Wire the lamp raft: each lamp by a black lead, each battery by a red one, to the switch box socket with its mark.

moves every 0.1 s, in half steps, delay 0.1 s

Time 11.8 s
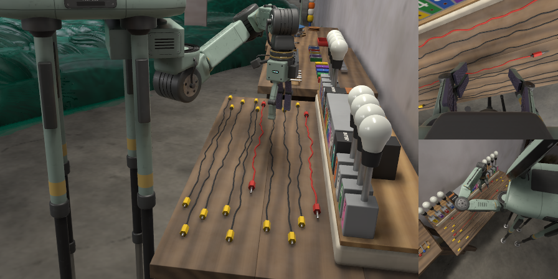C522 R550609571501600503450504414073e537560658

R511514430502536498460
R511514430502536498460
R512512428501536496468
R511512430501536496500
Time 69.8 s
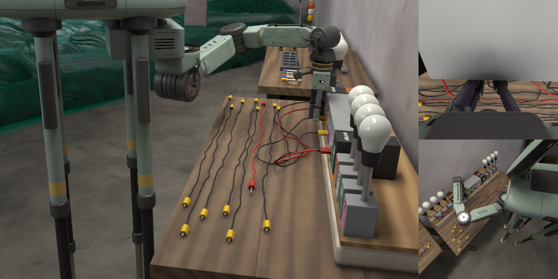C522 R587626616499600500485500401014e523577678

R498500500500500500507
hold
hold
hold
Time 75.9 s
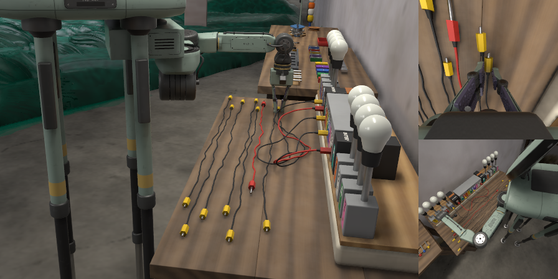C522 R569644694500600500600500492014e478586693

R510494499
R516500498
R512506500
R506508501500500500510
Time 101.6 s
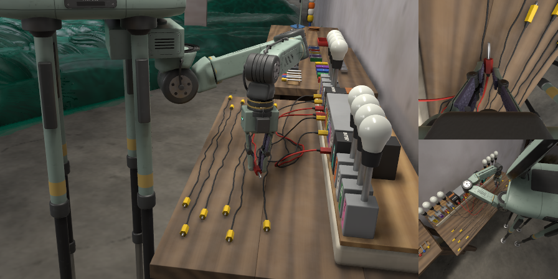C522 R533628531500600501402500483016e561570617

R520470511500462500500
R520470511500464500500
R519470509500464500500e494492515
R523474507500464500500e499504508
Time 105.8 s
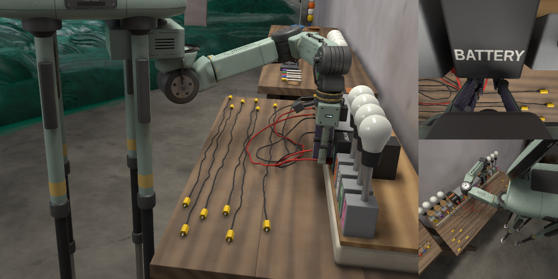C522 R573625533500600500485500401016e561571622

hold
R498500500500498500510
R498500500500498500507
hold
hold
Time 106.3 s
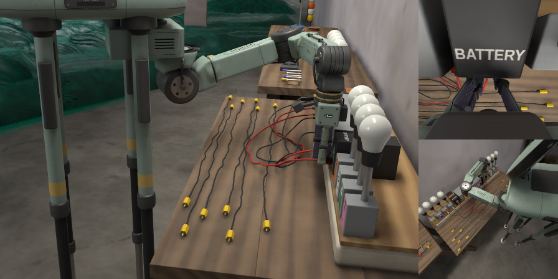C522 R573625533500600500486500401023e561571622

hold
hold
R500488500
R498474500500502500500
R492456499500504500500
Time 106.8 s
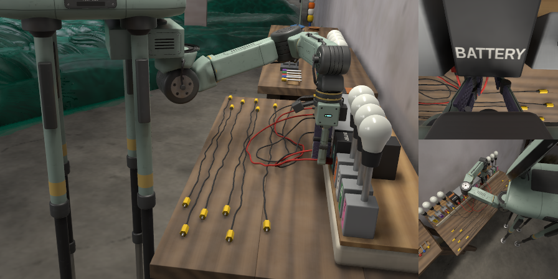C522 R573623533500600500486500401023e560570622

R481448496500506500500
R464454491500516500500e493474491
R447470485500526500511e494480489
R435482483500532500500e500490484
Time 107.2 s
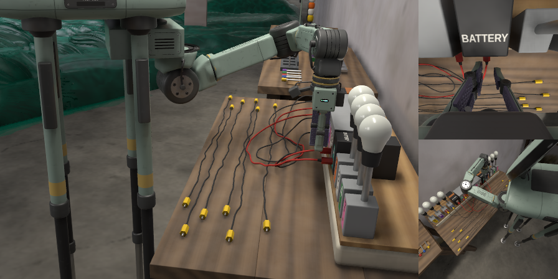C522 R567614532500600500477500403023e559565620

R429490479500536500500e503496477
R436496472500536500500e506500469
R445502467500536502500e507504461
R458510457500536502500
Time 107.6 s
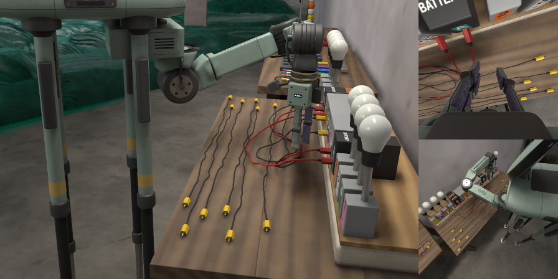C522 R553612526501600500452500412034e560565614

R467516452500536500500
R473518447500536500500
R475516447500536500500
R475516447500536500500
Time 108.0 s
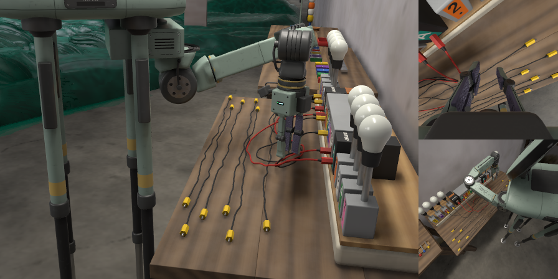C522 R546615516500600500431500428034e562568602

R475518447500536500500
R477524451498536500500e499512450
R477530453498538500500
R480538458500536500500
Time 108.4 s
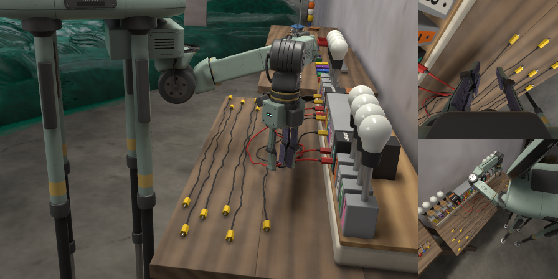C522 R541619505500600500414500449034e562571591

R480544460500536500500
R483546464498536500500
R485544466498538500500
R488542471500536500500
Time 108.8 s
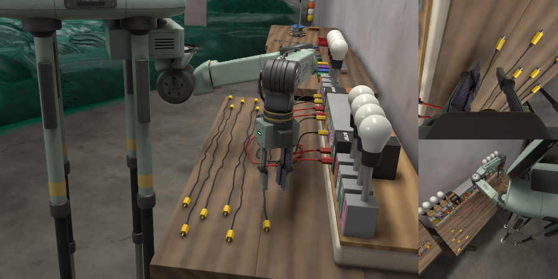C522 R537629497500600500403500474034e562578582

R489538475500536500500e499522478
R494532483498534500500e498514482
R496526488500532500500
R499518494500526500500
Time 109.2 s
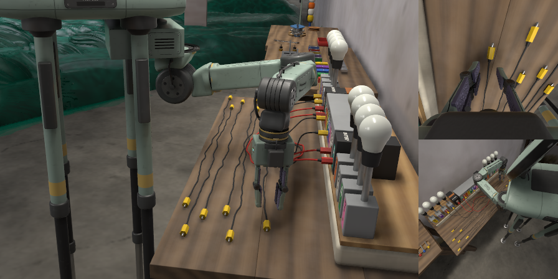C522 R535636492500600500400500501034e562582578

R499510496500516500500
R500504498
R500502500
hold
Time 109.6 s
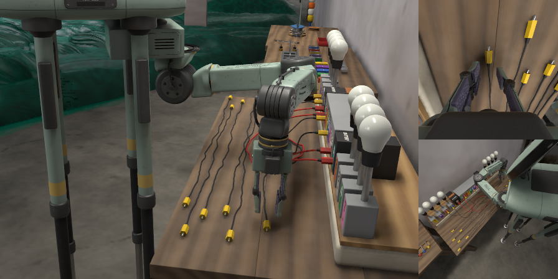C522 R535638491500600500401500511034e562583577

hold
R499508496500502500488
R499516492
R497526490500502500500
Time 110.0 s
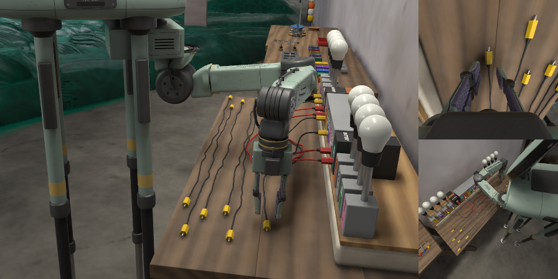C522 R535640490500600500401500512028e562584576

R499530490
R499524494
R499516496
hold
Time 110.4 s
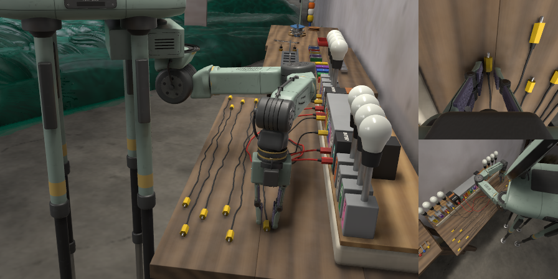C522 R535645489500600500401500512022e562587575

hold
R500502500498500500478
hold
R500500500500500500500
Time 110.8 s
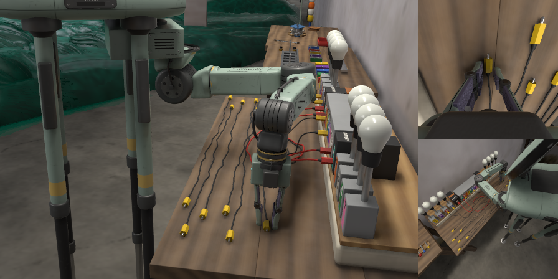C522 R535645489500600499401500512017e562588575

hold
hold
hold
hold
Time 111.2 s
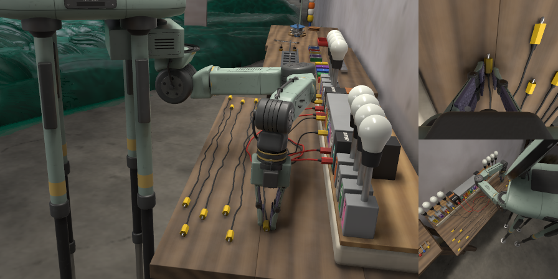C522 R535645489500600500401500512014e562587575

hold
hold
hold
R500490502
R501478508
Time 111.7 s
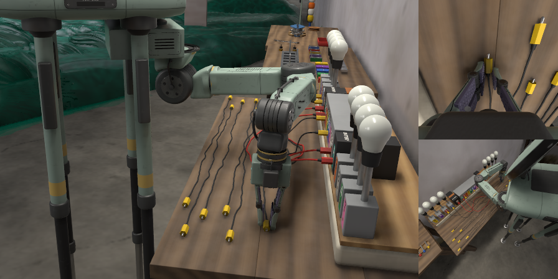C522 R535645489500600500401500512014e562587575

R504460518500494500500e503474520
R508446529500484500500e504466530
R512436543500474500500e506464542
R517434552502468500500e505462552
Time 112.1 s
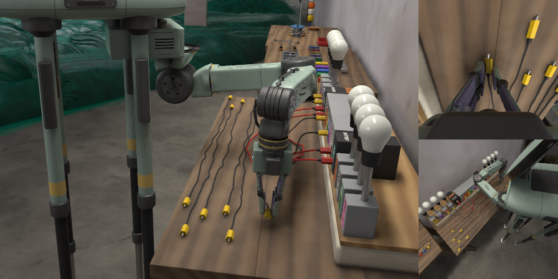C522 R536636494500600499400500504014e563581581

R518436558502464502500e504462558
R519438562502462502500e502464562
R521452566500462500500e501470566
R524464571500462500500e500478575
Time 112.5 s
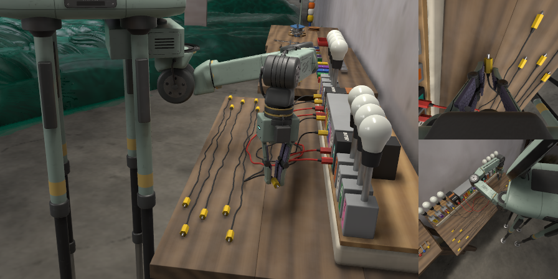C522 R540622506500600499403500478014e563573595

R525480577502464500500e499486579
R529490583502462500500e495492585
R530496585502462502500e492496590
R529496583500462502500e488498590
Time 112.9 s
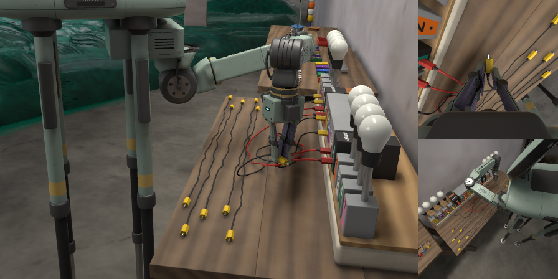C522 R546619523501600499413500451014e562571614

R529496583500462500500e482496589
R529496583502464500500e478496588
R530498585502464500500
R530498585502462500500
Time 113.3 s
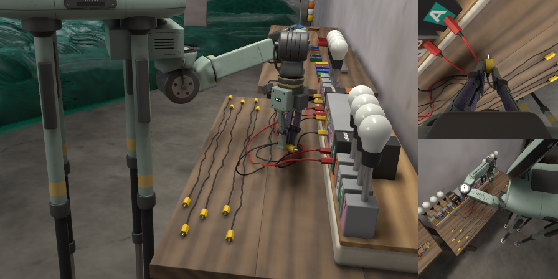C522 R552618541500600499430500429014e558571633

R529496583500462500500
R529496581500464500500
R531500581502464500500e458500574
R535504580502462500500e457500566
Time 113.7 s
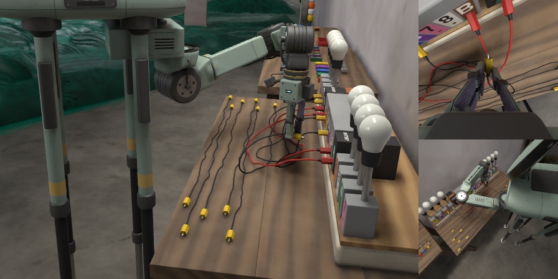C522 R558617559501600499452500412014e549572650

R542516569502462500500e463508555
R548528556500464500500e471514542
R546534540500472500500
R540532527500480500500
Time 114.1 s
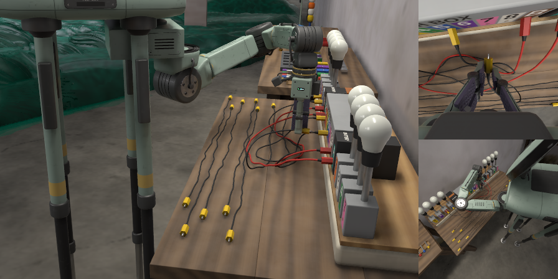C522 R567621573500600500477500403014e543575660

R526522513502490500500
R513512504
R504504499500500498500
hold
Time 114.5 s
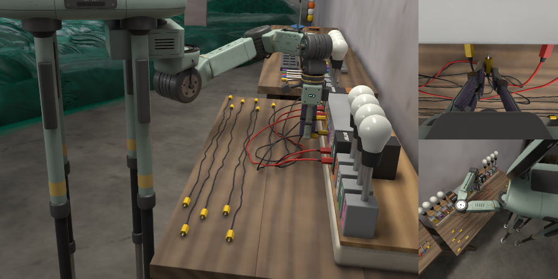C522 R572626576500600500484500401014e543577661

R502500500
hold
hold
hold
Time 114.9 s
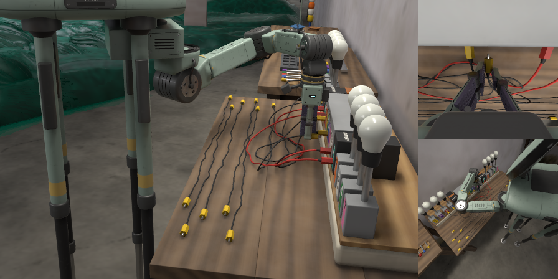C522 R572626576501600500484500401014e543577661

hold
R508500497500498500500
R518500496
R520500497
R520500497
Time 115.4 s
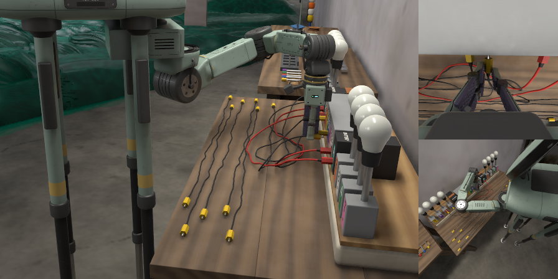C522 R575626575501600500485500401014e544577659

R518500498
R518500498
R518500498
R520500497
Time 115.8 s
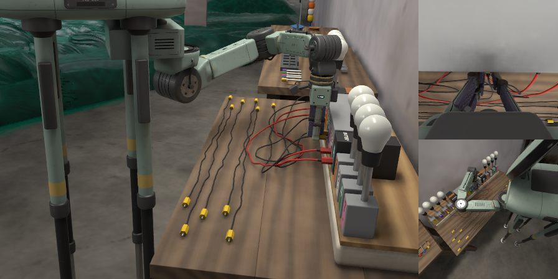C522 R578625575500600500485500401014e546577658

R522502497500498498500
R522502497
R520502497
hold
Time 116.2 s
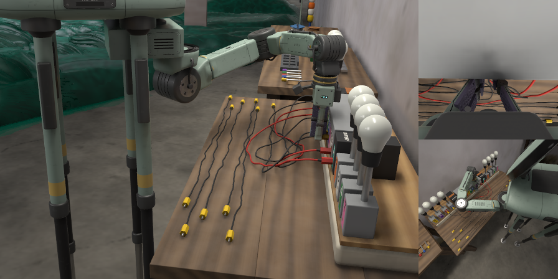C522 R580625574499600500485500401014e547578657

hold
R508502499e495492505
R498502500
R496500501
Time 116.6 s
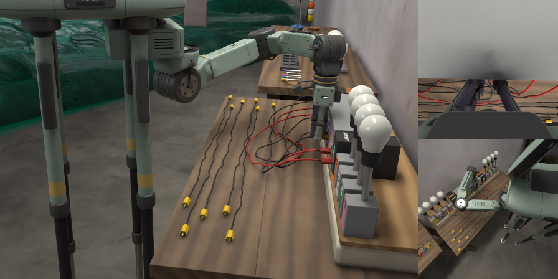C522 R580626574500600500485500401014e546577657

R498500500
hold
hold
R498500500500500500510
R498500500500500500507
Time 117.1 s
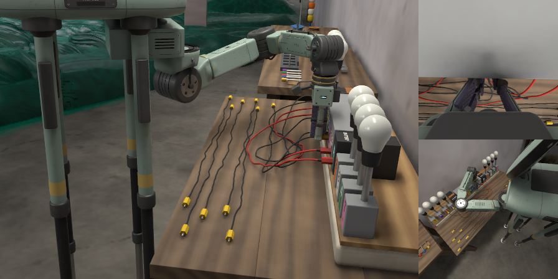C522 R580626574501600500485500401015e546577658

hold
hold
hold
hold
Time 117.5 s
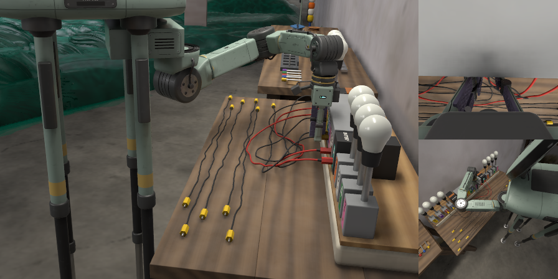C522 R579626575501600500485500401024e546577658

hold
hold
hold
R500488500
R498474500
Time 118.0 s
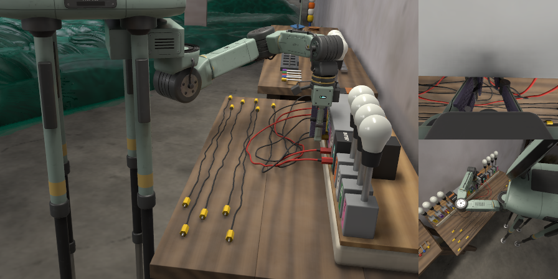C522 R579625575501600500485500401021e545576658

R491456505500498500500
R480446515500494500500
R462452533500488500500
R446464552500482500513e446476548
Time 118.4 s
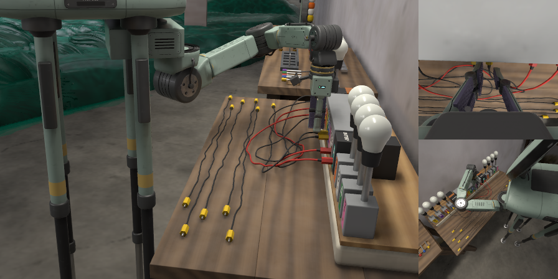C522 R576616577501600500488500401021e542572661

R440480567500476500500
R442488577500472500500
R459496588500468500500
R479502600502466500500
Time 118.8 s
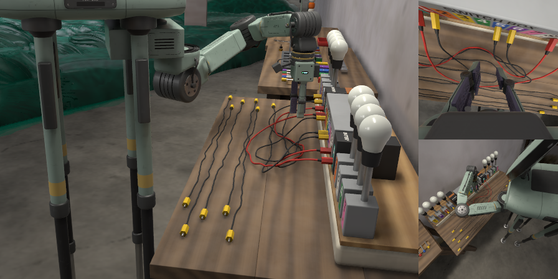C522 R564612591502600500507500400034e526571674

R494506604502466500500e404494553
R502508605502466500500e397478544
R504508606502466500500e406490537
R505510610502464498500e416510534
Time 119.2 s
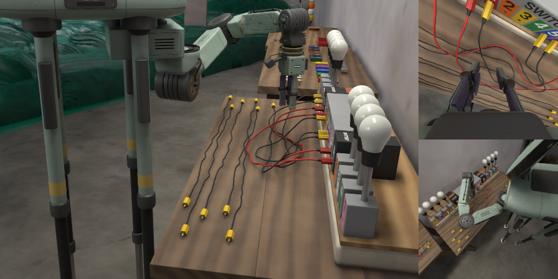C522 R563613614503600501532500405034e505570684

R505510610502464498500e425516526
R504508606502466498500e432514519
R507508608502466498500e436516517
R505508608502466500500e443512512
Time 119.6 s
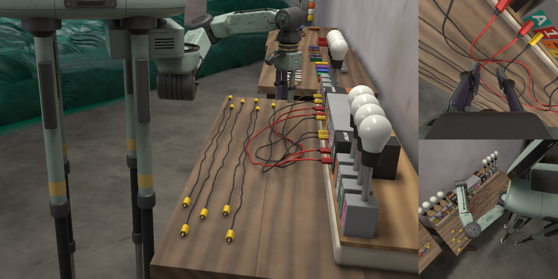C522 R564615637504600502555500416034e490574689

R505508608502464500500e451510509
R504508604504466497500e458508506
R504510606504466497500e464504503
R505510608502464500500
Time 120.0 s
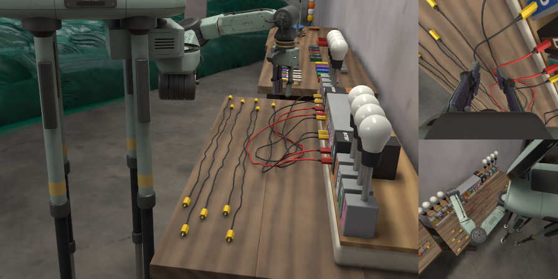C522 R565617660504600504574500433034e480576691

R506510604502464500500
R506514602504466497500
R505530596504466497500e486510502
R504546588504466499500e492514503
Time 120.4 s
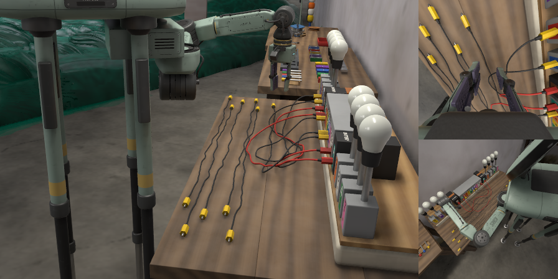C522 R566619683503600506589500455034e476579691

R504560574504466499500e497522505
R504568562504466499500e501530506
R504560544504468499500e501524504
R505544525502474498500e500514502
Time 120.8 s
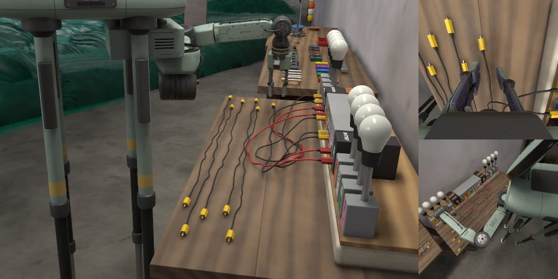C522 R566632698501600508598501479034e476584692

R504530514502482498500e502512502
R501516508502488500500
R500508502
R500502500
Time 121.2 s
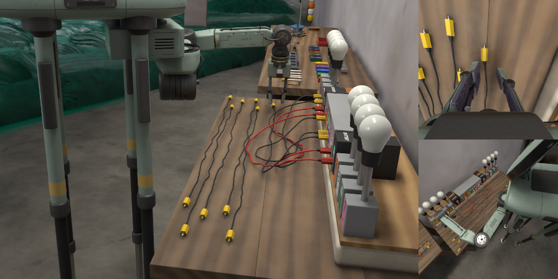C522 R567638701501600509600500491034e476585693

hold
hold
R498504502500500500488
R495510509
R492518513500502500500
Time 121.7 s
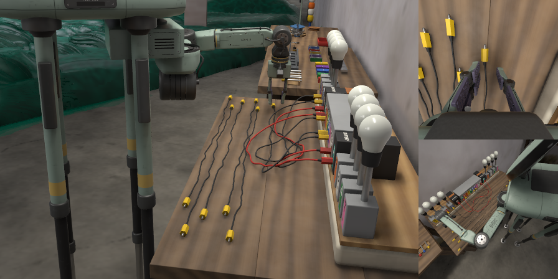C522 R566639701501600510600500491032e476586693

R492520515
R494522513
R497522510
R499516506
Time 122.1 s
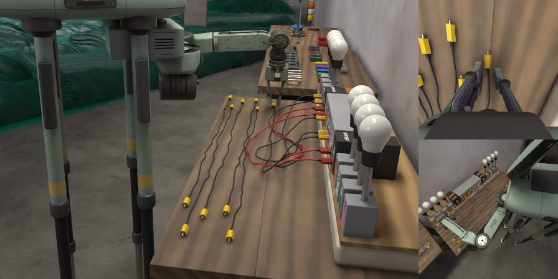C522 R565643704501600510600500490022e475589693

R500510502
R500504500
R500502500
R500502500500500500478
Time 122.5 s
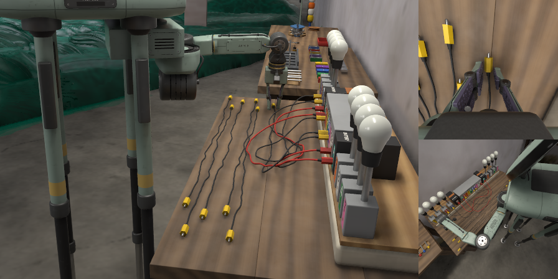C522 R565645705501600510600500490022e474590693

hold
hold
hold
hold
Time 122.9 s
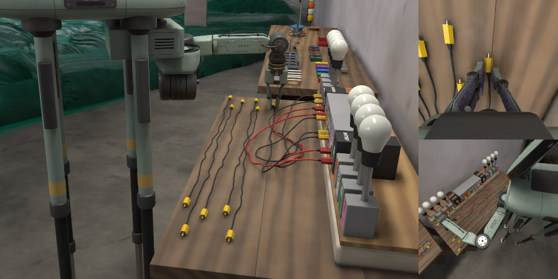C522 R565645705501600510600500490015e474590693

hold
hold
hold
hold
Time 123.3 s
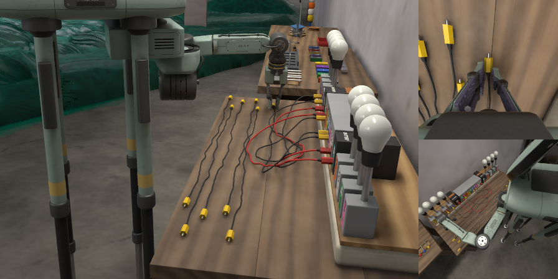C522 R565645705501600510600500490014e474590693

hold
R500490498
R501480494500502500500
R501468492500508500500e500480498
R502462488500514500500e502478498
